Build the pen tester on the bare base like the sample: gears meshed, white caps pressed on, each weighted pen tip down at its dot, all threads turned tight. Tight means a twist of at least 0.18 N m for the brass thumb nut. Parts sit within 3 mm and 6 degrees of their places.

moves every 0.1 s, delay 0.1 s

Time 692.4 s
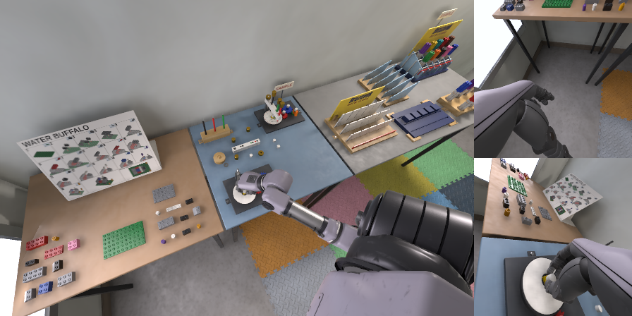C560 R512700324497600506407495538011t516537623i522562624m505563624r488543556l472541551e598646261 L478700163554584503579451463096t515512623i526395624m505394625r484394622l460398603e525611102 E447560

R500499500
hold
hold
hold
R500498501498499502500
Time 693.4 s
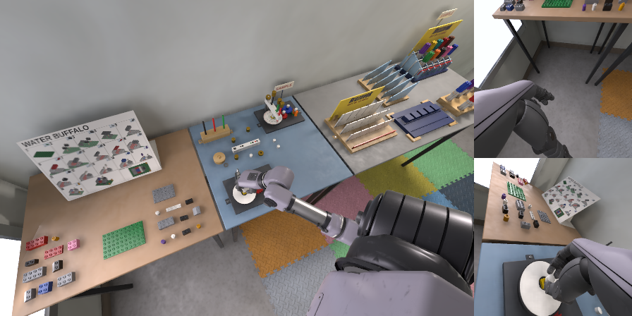C560 R512696324495600502407494537015t515534624i522564625m505563625r489540563l473538558e601645265 L478700163554584503579451463096t515512623i526395624m505394625r484394622l460398603e525611102 E447560

Rt500505500i500495500m500495500
Rt500505500i499495500m500494500r500500501
R500501500t500504500i499494500m500494500
R500503501t500504500i499494500m500494500
R500506500t500504500i499494500m500494500
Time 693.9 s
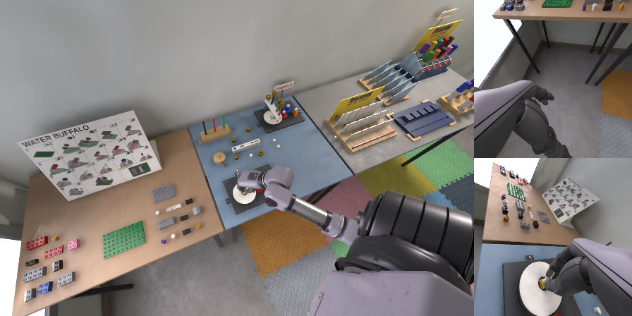C560 R512696324495600502407494537000t515540624i521555626m505554626r489540566l473537560e601645265 L478700163554584503579451463096t515512623i526395624m505394625r484394622l460398603e525611102 E447560

R500510500t501507497i500495498m500496498
R501514498t502522491i499488495m500490495r500500498l500500498
R502518497t504531485i499484493m500487493r500500497
R502517497t504525489i499486494m500490495r500500497l500500497
R502515497t503520492i499488495m500495497r500500497
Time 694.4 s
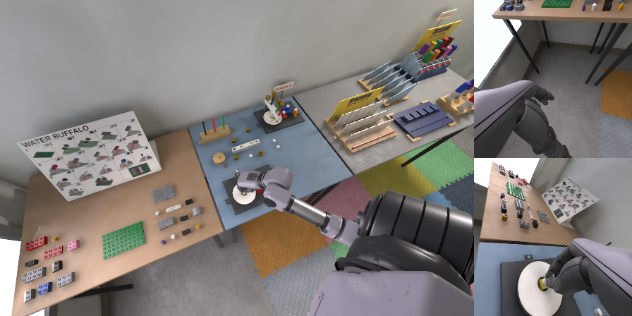C560 R512698324494600503407493537000t514543624i521554626m505547623r489540563l473538557e600645264 L478701163554584503579451463096t515512623i526395624m505394625r484394622l460398603e525611102 E447560

R502508497m500494497r500500497l500500498
R502500497t504521491i499487495l500501498
R501492498t504522490i499486494m500493496r500501498
R500485499i499485494m500492496l500501498
R500487500t503521490i499486494m500491495r500501499
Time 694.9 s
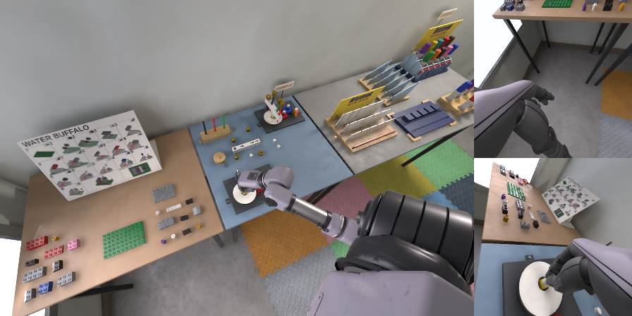C560 R512694324495600502407494537000t515546623i521553626m505548624r488541560l473539554e602644266 L478700163554584503579451463096t515512623i526395624m505394625r484394622l460398603e525611102 E447560

R500494500t503522489i499486494r500501499
Rt503523488i499485493m500490494
Rt504524488r500500499l500501499
R502500502
R509497512t502514493i499492496m500497497r500499501l500500501
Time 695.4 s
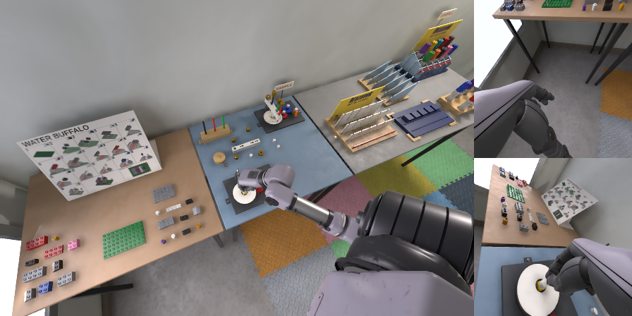C560 R512693324495600502407494537000t515546623i521553625m505548623r488542558l472540553e602644267 L478700163554584503579451463096t515512623i526395624m505394625r484394622l460398603e525611102 E447560

R518495523t501494500i501506500m500510501r500499505l500499504
R523497536t500480501i501513501m500518502r500498507l501498506
R523501543t499479502i501513501m500516502r500499506l500499505
R519505548i501510500m500511501
R514507549t500494500l500500501
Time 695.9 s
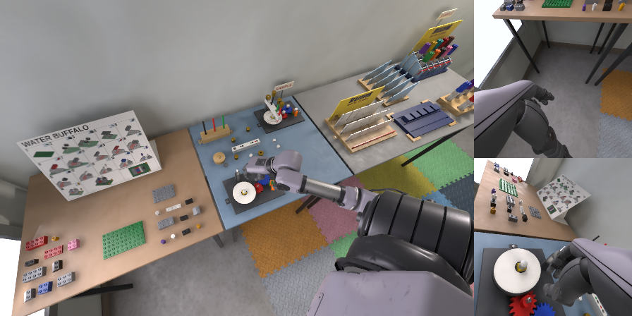C560 R522693342495600502407495537025t514527624i522567626m505567625r489540566l473538559e614629290 L478700163554584503579451463096t515512623i526395624m505394625r484394622l460398603e524611102 E447560

R509508549i500501499
R505508550
R501510551
R496510550501501500500
R491511543
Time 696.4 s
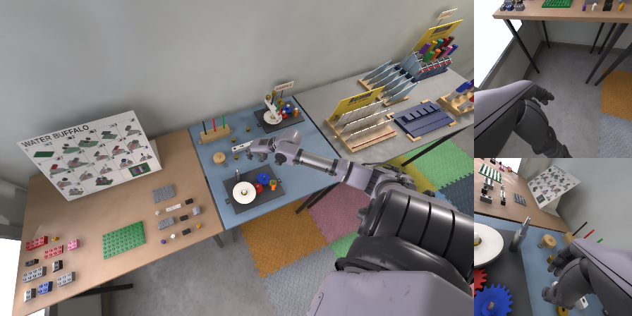C560 R524697367495600502407494537028t515525624i522568625m505569625r489540566l473538559e605628304 L478700163554584503579451463096t515512623i526395624m505394625r484394622l460398603e525611102 E447560

R489509535
R492506519
hold
R501501500
hold
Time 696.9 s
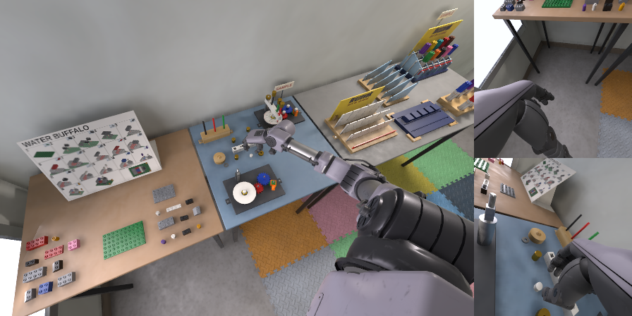C560 R521700377495600502407494538028t515525624i522568625m505569625r489540566l473538559e595632307 L478700163554584503579451463096t515512623i526395624m505394625r484394622l460398603e525611102 E447560

R500501500
R500512497
R501523495
R500526495
R500521498
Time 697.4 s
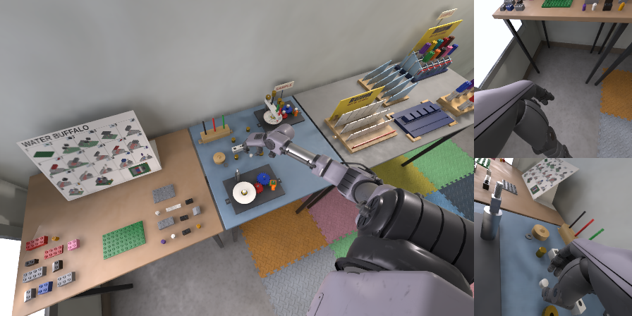C560 R521707376495600502408494538028t515525624i522568625m505569625r489540566l473538559e592635305 L478700163554584503579451463096t515512623i526395624m505394625r484394622l460398603e525611102 E447560

R500512500
hold
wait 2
R501502499t500502500i500498500m500497500
R501503499500499501500i500499500m500499500
Rt500507499i500497500m500497499r500500498l500500499
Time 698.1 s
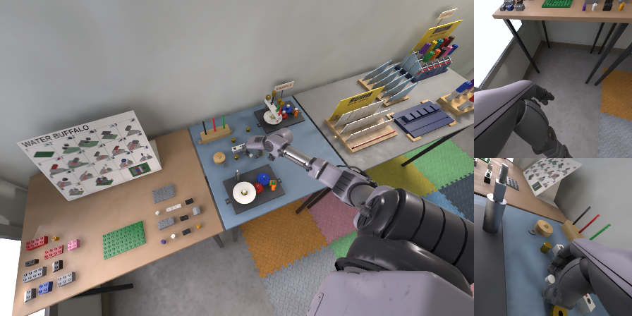C560 R521710376495600503407494537026t515526624i522567625m505567625r489540566l473538559e590637304 L478700163554584503579451463096t515512623i526395624m505394625r484394622l460398603e525611102 E447560

Rt501513497i500495499m500494498r500500497l500500497
Rt501515497i500494499m500493498r500500497
Rt501511497i500495498m500494498r500500497l500500498
R499500500t500507499i500495499m500496499r500500497l500500498
R500499498m500496499r500500497l500500498
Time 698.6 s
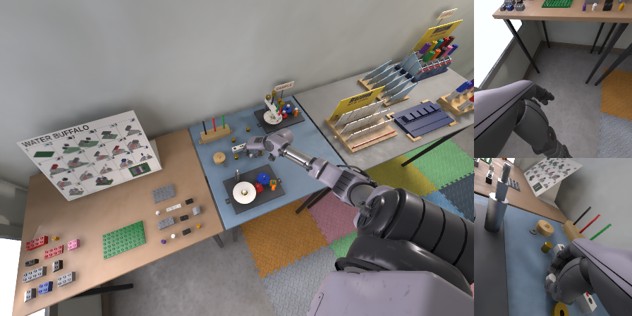C560 R521710375494600502407494537009t516537622i522562624m505561623r489540561l473538556e590637304 L478700163554584503579451463096t515512623i526395624m505394625r484394622l460398603e525611102 E447560

R501491489t500506498i500495499m500496499r500500497l500500498
R503484477t501508498i500494499m500495499r500501497l500501498
R505480463m500494499l500501498
R506479453t501509497r500501498l500501498
R506480447499500500500t501510497i500494499m500494498r500501498l500501498
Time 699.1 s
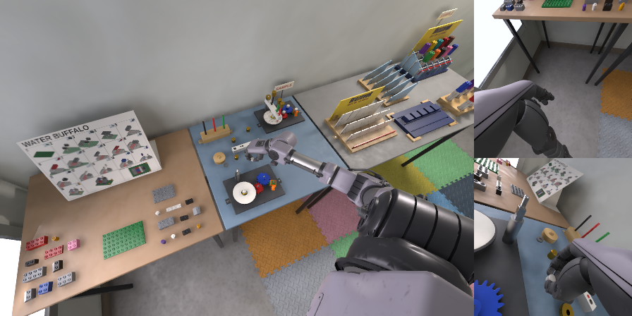C560 R523703362494600503407494537008t516537623i522561625m505560625r488541557l473539553e604633298 L478700163554584503579451463096t515512623i526395624m505394625r484394622l460398603e525611102 E447560

R506482447t501511496
R505484448i499493498m500494497r500502499l500501499
R505486447
R506491452
R505497462
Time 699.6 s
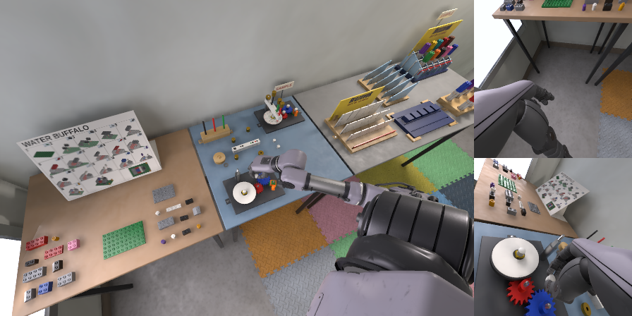C560 R526695336494600502407494537008t516537623i522560625m505559624r488543556l472540551e618628285 L478700163554584503579451463096t515512623i526395624m505394625r484394622l460398603e525611102 E447560

R502499478
R500500492
hold
hold
R502505501500500502500
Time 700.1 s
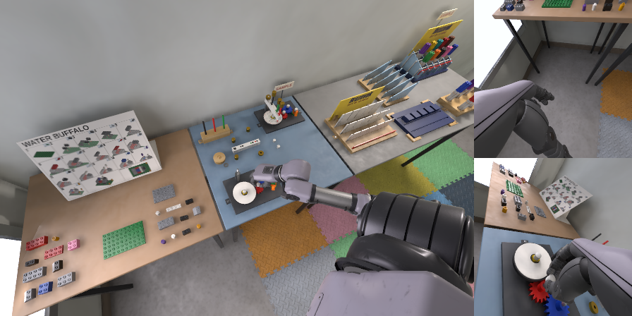C560 R527695330494600502407494537008t516537623i522560625m505559624r488543556l472540551e620628280 L478700163554584503579451463096t515512623i526395624m505394625r484394622l460398603e525611102 E447560

R503508502500500503500
R503509502500500503500
R501507501
R500507500
R500507500
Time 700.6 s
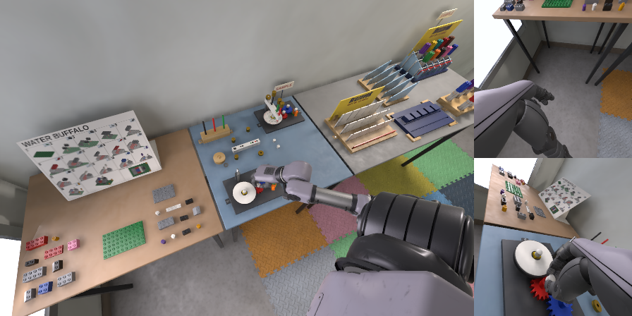C560 R527699331491600502408491537008t516537623i522560625m505559624r488543556l472540551e620629279 L478700163554584503579451463096t515512623i526395624m505394625r484394622l460398603e525611102 E447560

hold
hold
hold
Rt500506498i500497499m500497499
Rt499500500i500499500m500499500
Rt500499500i500501500m500501500
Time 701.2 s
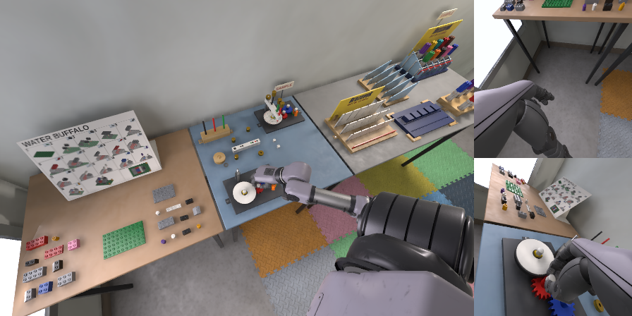C560 R527700331491600502408491537009t516537623i522561625m505560625r488543556l472540551e619629279 L478700163554584503579451463096t515512623i526395624m505394625r484394622l460398603e525611102 E447560

hold
Rt500499500i500501500m500501500
Rt500499500i500501500m500501500
Rt500498500i500502500m500502500
hold
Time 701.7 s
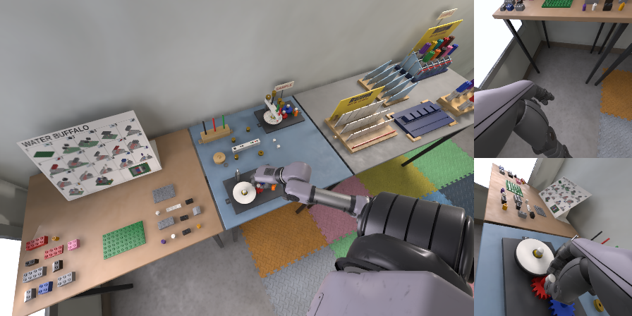C560 R527700331491600502408491537013t516535623i522563625m505562625r488543556l472540551e619629279 L478700163554584503579451463096t515512623i526395624m505394625r484394622l460398603e525611102 E447560

R500498500500500498500
R499495500500500496500t500498501i500501500m500501500r500498504l500499503
R499492500t499497501r500497506l501498505
R499490499t499498501i500498500m500499501r500497510l501498508
R500493499t499502501i500495500m500496501r500499507
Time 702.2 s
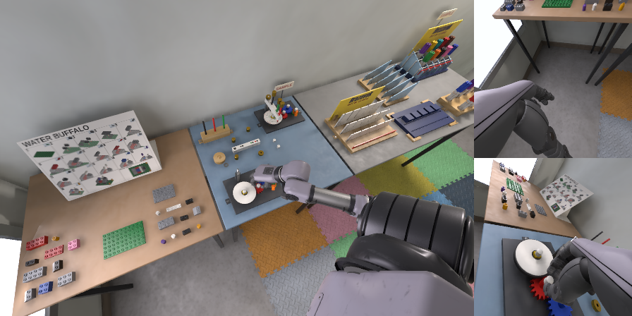C560 R527697330494600502407494537017t515531624i522564625m505563625r489540562l473538556e619629280 L478700163554584503579451463096t515512623i526395624m505394625r484394622l460398603e525611102 E447560

R500496500
Rt500504500i500495500m500494500
Rt500505500i500495500m500494500
R500501500t500505500i500495500m500494500
R500503500t500505500i499494500m500494500
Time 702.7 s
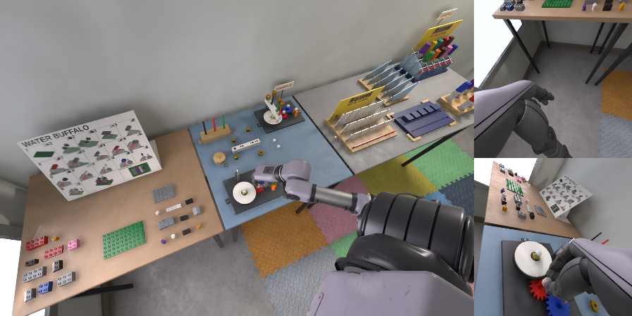C560 R527696330494600502407494537003t515537625i521556626m505555626r489540566l473538560e620628281 L478700163554584503579451463096t515512623i526395624m505394625r484394622l460398603e525611102 E447560

R500506500t500505500i500495500
R501511499t500502500i500498500m500499500
R501515497t501509497i500495498m500496498r500500499l500500499
R502518497499500499500t501508497m500497499r500500498l500500498
R503518496
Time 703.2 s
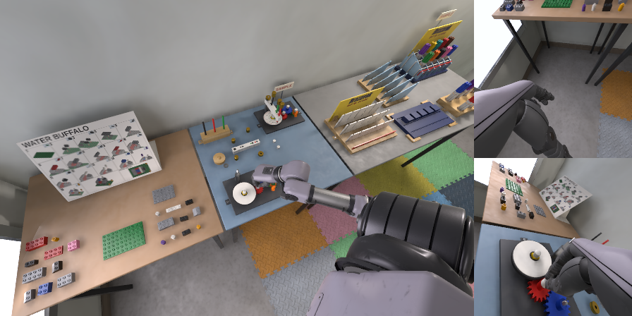C560 R526697331493600503407492536000t514539625i521551625m505549624r489540565l473538559e618630279 L478701164554584503579451462096t515512623i526395624m505394625r484394622l460398603e525611102 E447560

R504516496r500500498
R504510495l500500499
R504502496
R503493496
R502487496
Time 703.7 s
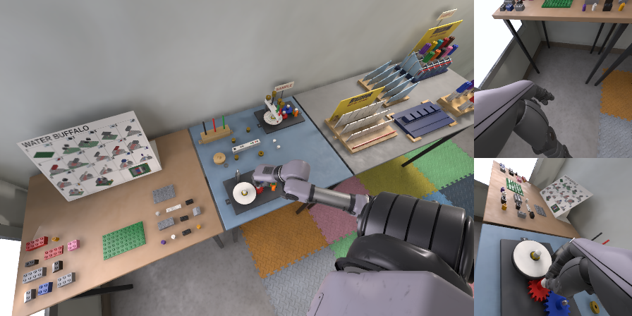C560 R527696330495600502407494537000t515541624i521552625m505549625r489540563l473538557e620629280 L478701163554584503579451463096t515512623i526395624m505394625r484394622l460398603e525611102 E447560

R500487499t501507498
R500494501t501508497r500500499
Rt501509497i500495498m500497498l500501499
Rt501510497m500496498
Rt502511496i500494498
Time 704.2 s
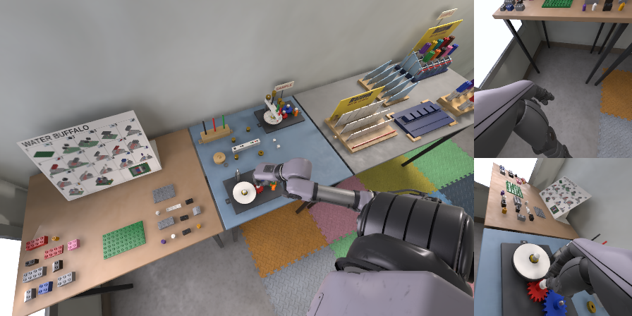C560 R527693330495600502407494537000t515542624i521551625m505549624r489540562l473538556e621626283 L478700163554584503579451463096t515512623i526395624m505394625r484394622l460398603e525611102 E447560

Rt502512496i499493498m500495498r500501499l500500499
Rt501504499i500497499m500499500r500500497l500500498
R501500501t501503499r500500497
Rr500501498
Ri500498499r500501500
hold
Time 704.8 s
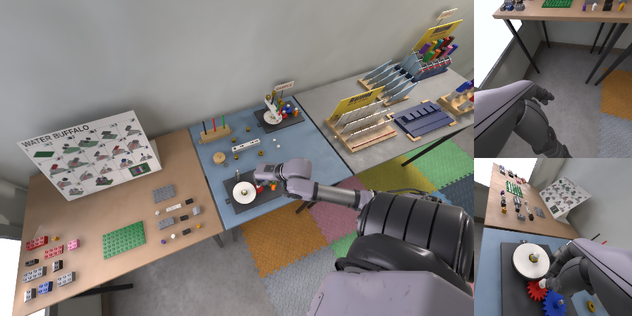C560 R528693331495600502407494537000t515541624i521552625m505549625r488542559l473538554e622626283 L478700163554584503579451463096t515512623i526395624m505394625r484394622l460398603e525611102 E447560

Rr500500501
R503498506t500502499i500499500m500501500l500500501
R509495518500499500500t500494500i501506501m500508501r500499503l500500503
R516495532500498500500t500487500i501511500m500517501r500499505l500499504
R521497542500497500500t500485501i501515500m500517500r500499505l500499504
R522502545500497500500
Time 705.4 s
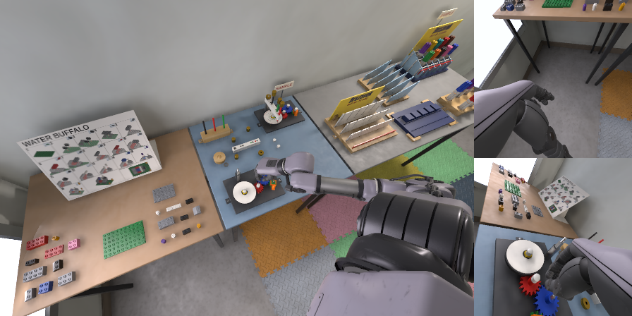C560 R532692340495600502407494535012t515533624i522560626m505561626r489540564l473538558e625612299 L478700164554584503579451463096t515512623i526395624m505394625r484394622l460398603e525611102 E447560

R523504546t500495500
R523505547500498500500
R524506546500497500500
R523507546501497500500
R523508546501498499500
